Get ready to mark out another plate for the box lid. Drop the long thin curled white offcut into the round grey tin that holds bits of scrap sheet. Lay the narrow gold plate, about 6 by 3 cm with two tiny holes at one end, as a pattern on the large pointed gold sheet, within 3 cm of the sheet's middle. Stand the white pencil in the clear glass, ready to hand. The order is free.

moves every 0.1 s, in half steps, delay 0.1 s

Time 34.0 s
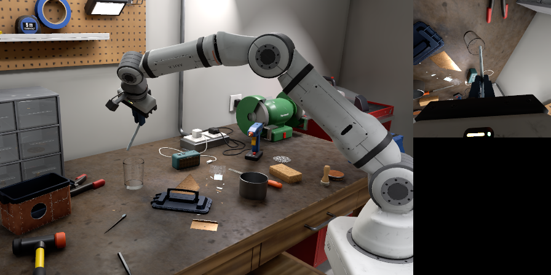C518 R453594553502581559417468546007e540529485

R491598530497502480500
R496602513
R501586504500500498500
R500564500
R500542500
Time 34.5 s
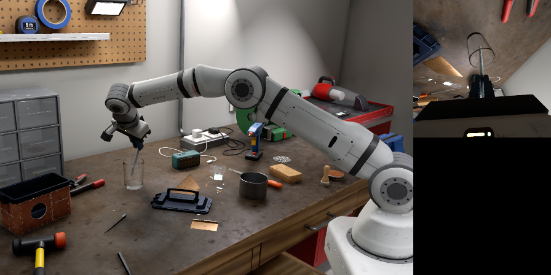C518 R451617558513581558414480547007e529549492

R500526500
R500510500
hold
hold
hold
R500498500500500500519
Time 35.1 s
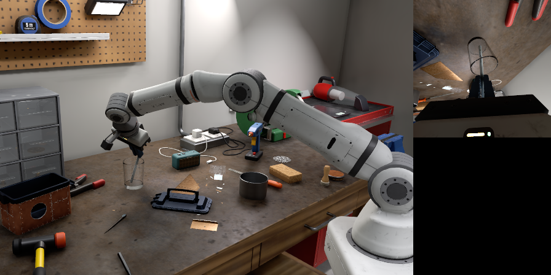C518 R451622558512581558414480547007e528551492

hold
hold
hold
hold
hold
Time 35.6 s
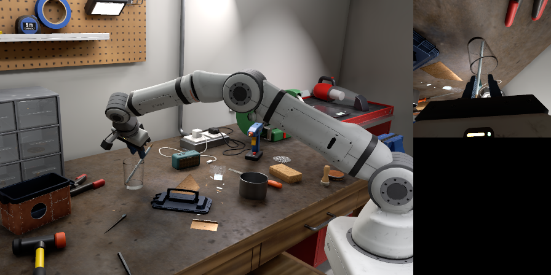C518 R451622558513581558414480547026e528552492

R502494498
R501482492
R497460480
R492434467
R491412459500500500512
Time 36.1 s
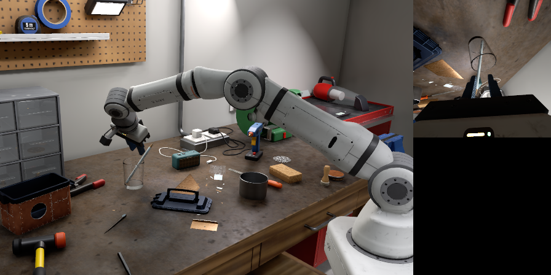C518 R450617556512581558414480547026e528550491

R491402459
R494402464500500500525
R495408468
R495422472500500500524
R497442480
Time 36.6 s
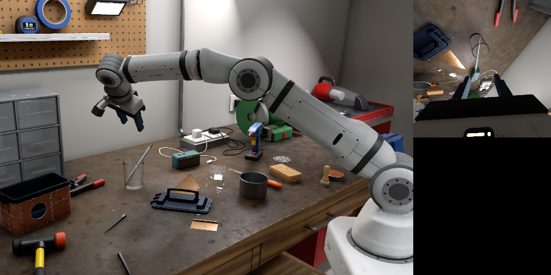C518 R448592546512581558414479547058e530542485

R498464490
R499486496
hold
hold
hold
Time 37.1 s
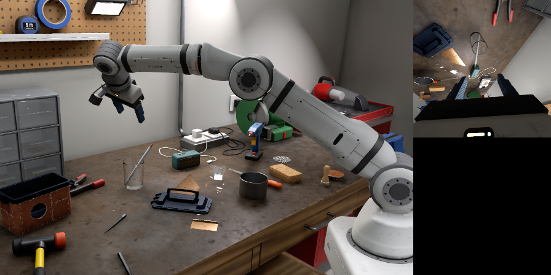C518 R448586544512581558414479547070e530542484

hold
hold
hold
hold
R500498500
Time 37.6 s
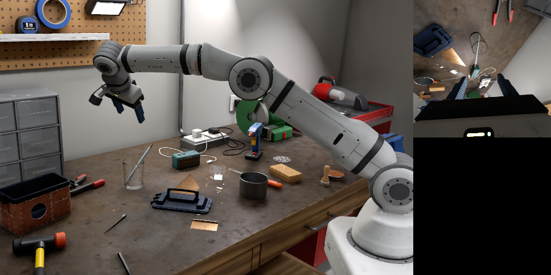C518 R448586544512581558414479547070e530542484

hold
hold
hold
hold
hold
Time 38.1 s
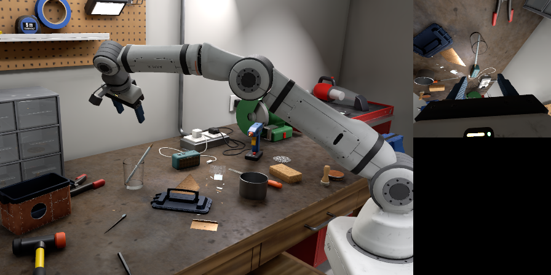C518 R448586544512581558414479547070e530542484

done
